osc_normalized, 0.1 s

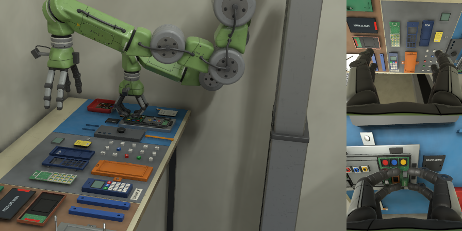R 466 -170 886, 0 0 -100, 100 0 0, 12, tips 18 -14 131, 18 14 131, -18 15 131, -18 -14 131. L 542 284 1110, 0 0 -100, 0 -100 0, 126, tips 18 74 147, 18 -74 147, -18 -74 147, -18 74 147. Base. Camera -27 1606 1616, 17 -92 -37, -98 -20 4

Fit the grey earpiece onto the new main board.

[-0.072, -0.024, 0.038, 0.000, 0.000, 0.000, 0.80, 0.000, 0.000, 0.000, 0.000, 0.000, 0.000, 0.000, 0.000, 0.000, 0.000, 0.000, 0.000, 0.000, 0.000, 0.000, 0.000, 0.000, 0.000, -1.00, 0.000, 0.000, 0.000, 0.000, 0.000, 0.000, 0.000, 0.000, 0.000, 0.000, 0.000, 0.000, 0.000, 0.000, 0.000]
